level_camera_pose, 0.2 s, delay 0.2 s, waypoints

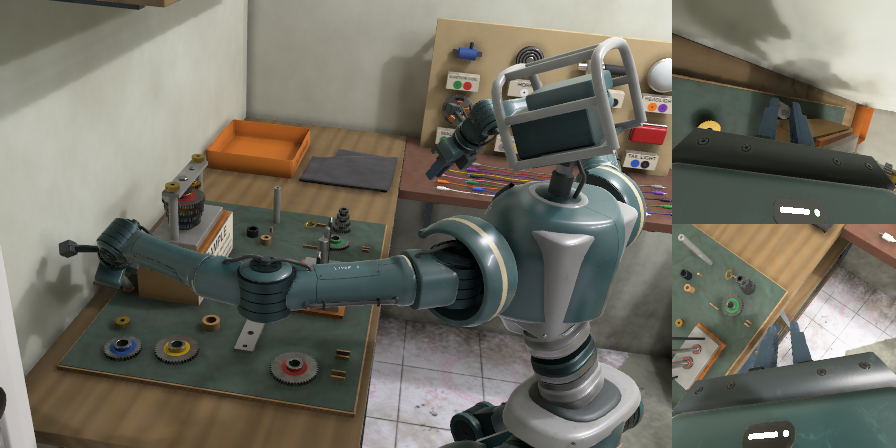R 281 605 1453, -36 83 43, 77 -1 64, 18. L -391 731 1136, -31 71 63, 14 -63 77, 17. Base. Camera 825, 4 46 89, 100 -8 0
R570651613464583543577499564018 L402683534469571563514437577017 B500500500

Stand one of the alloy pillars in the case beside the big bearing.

L401683527468572562513439578000
